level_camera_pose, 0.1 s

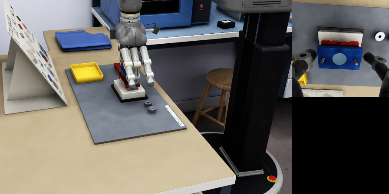R -37 528 1176, 0 100 0, 34 0 -94, 100, tips 0 -63 176, 30 124 157, 0 60 178, -30 124 157. Camera 1458, 2 47 88, 100 -3 0
R491632544500600500534500406100t500500500i500500500m500500500r500500500

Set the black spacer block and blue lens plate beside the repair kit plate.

R491632544500600500534500406099t500502500i500499501m500499500
